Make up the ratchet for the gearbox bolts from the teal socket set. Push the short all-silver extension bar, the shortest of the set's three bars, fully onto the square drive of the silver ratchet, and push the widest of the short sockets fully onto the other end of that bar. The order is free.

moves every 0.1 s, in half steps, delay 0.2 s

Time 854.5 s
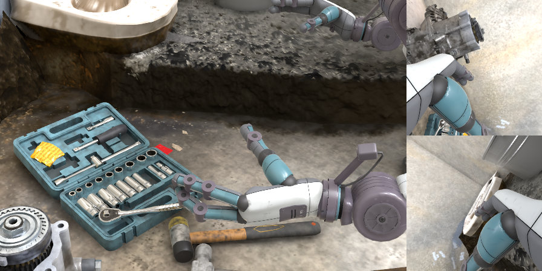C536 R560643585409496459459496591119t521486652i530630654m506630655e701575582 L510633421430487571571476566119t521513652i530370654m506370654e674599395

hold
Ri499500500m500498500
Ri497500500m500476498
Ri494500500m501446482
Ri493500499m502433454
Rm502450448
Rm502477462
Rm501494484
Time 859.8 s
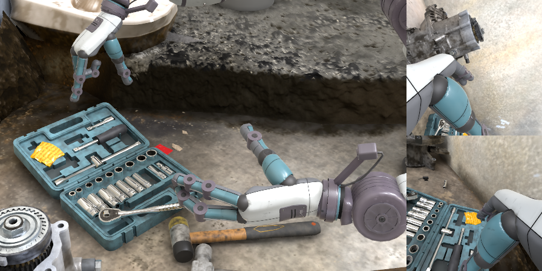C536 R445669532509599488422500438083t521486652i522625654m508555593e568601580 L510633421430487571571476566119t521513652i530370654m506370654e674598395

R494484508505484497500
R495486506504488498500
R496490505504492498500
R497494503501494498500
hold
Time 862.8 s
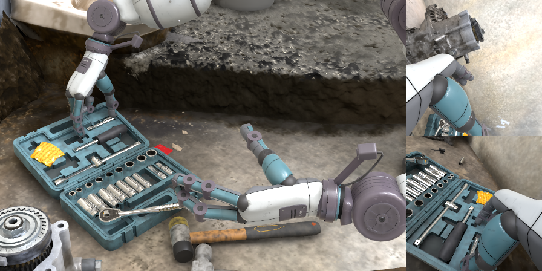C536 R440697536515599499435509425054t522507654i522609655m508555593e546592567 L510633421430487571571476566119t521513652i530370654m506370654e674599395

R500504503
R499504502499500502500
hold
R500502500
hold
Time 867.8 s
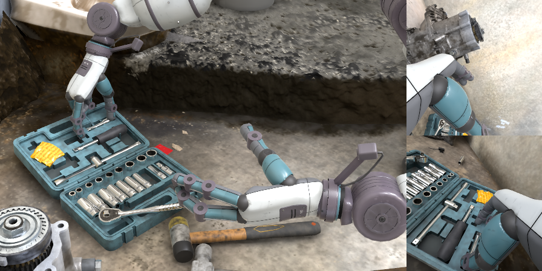C536 R439698536514599498435508424049t522512654i521607655m509556579e545591566 L510633421430487571571476566119t521513652i530370654m506370654e674599395

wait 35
R500502500503500497500
R500500500507500495500
R500498497509502492500
R498498499512502489500
R498498499510502488500t500513499
R500498497510504488500
R500498497510504490500
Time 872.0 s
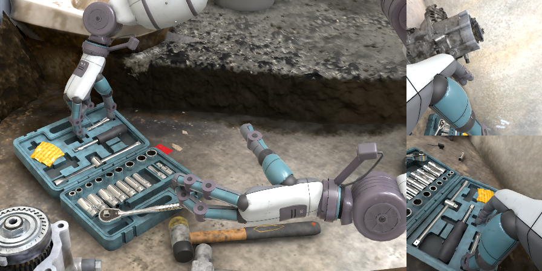C536 R439698536519598503435515426049t522512654i521607655m509556579e542589564 L510633421430487571571476566119t521513652i530370654m506370654e674599395

R500498497510506490500t500513499
R500498497509508492500
R501500496508510494500
R503500497504512495500
R504502498503514497500
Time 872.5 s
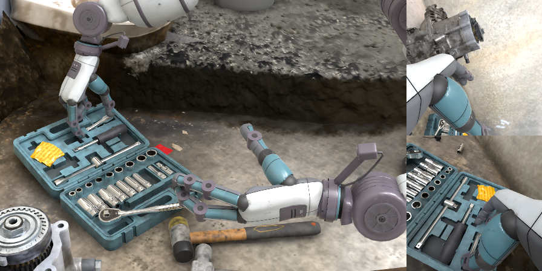C536 R439696535528596509433526431048t522513653i521607655m509556579e538586561 L510633421430487571571476566119t521513652i530370654m506370654e674599395

R506504499501514498500t500513499i502484499
R506504499500514500500i501484499
R507506501499512502500i501488499
R507508501497508503500
R506510502497504503500
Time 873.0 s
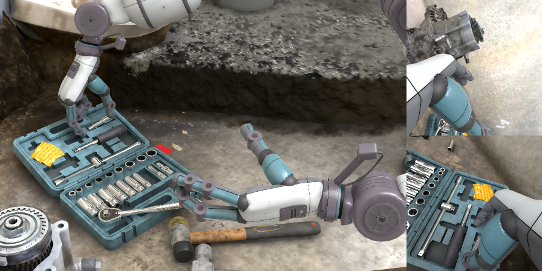C536 R439696534530595507425528440042t522516653i522601655m509556579e541589563 L510633421430487571571476566119t521513652i530370654m506370654e674599395

R506510502497502503500
R506510502497500503500
R505510504497500503500t502512499
hold
hold
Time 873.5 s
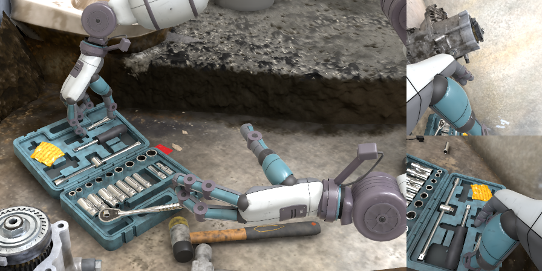C536 R440696534527596504422524442042t520516653i522601655m509556579e545592565 L510633421430487571571476566119t521513652i530370654m506370654e674599395

hold
hold
hold
R504508501500500500500
hold
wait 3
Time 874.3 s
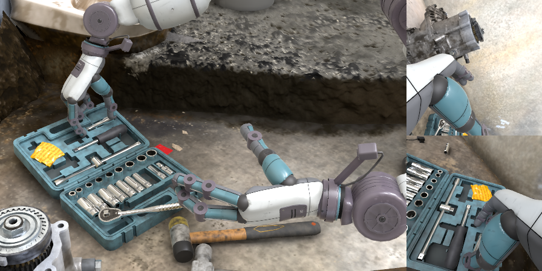C536 R440696534526597503422523441042t520516653i523601655m509556579e546592565 L510633421430487571571476566119t521513652i530370654m506370654e674599395

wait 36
R503506500501504496500t502509499i500491499m500501499
R501506498502506494500t502511499i500489499
R503506497504506495500i500488499
R503506497504508495500t502512499
R504506498502510494500
R504506498501510496500t503512499
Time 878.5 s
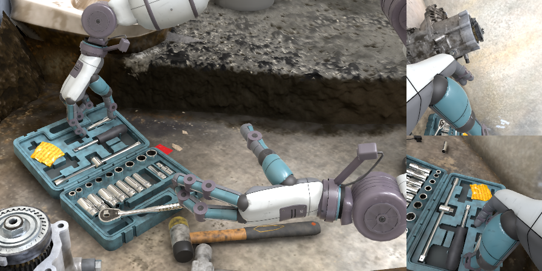C536 R440696534528596504421525445042t519516653i522600655m509556578e545592564 L510633421430487571571476566119t521513652i530370654m506370654e674599395

R506508499500508500500m500499500
R506508499499508502500
R506510502497506503500
R506510502496504505500
R506506502497502503500
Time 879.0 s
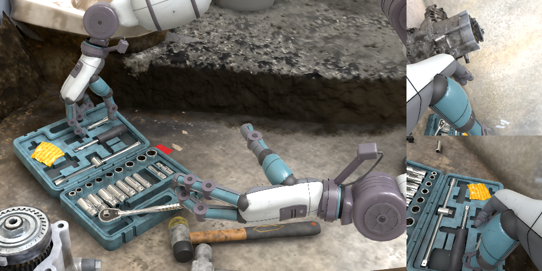C536 R440696533529596501417526450034t521522653i522598655m509556578e546593564 L510633421430487571571476566119t521513652i530370654m506370654e674599395

R506506502497500503500t499495501i499500500m500499515
Rt499495501
hold
hold
R504490501500498500500t501497500i500501500
